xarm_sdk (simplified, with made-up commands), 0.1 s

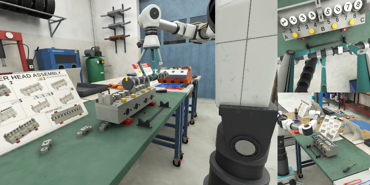R 366 -257 995, -1 -1 -100, -63 -78 2, 61, tips 0 -34 198, 60 36 200, -6 3 199. Base. Camera 49 368 1083, 53 -82 -23, -84 -54 -4
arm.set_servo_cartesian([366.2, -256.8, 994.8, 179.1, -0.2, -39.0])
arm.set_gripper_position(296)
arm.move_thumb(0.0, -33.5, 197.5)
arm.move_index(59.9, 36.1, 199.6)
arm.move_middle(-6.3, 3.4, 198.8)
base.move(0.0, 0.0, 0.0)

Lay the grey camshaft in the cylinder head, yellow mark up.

arm.set_servo_cartesian([411.2, -253.4, 1026.5, 179.6, 0.0, -39.0])
arm.set_gripper_position(225)
arm.move_thumb(0.0, 8.8, 182.8)
arm.move_index(-3.1, -4.9, 186.6)
arm.move_middle(43.5, -24.6, 162.3)
base.move(0.1, -0.1, 0.0)
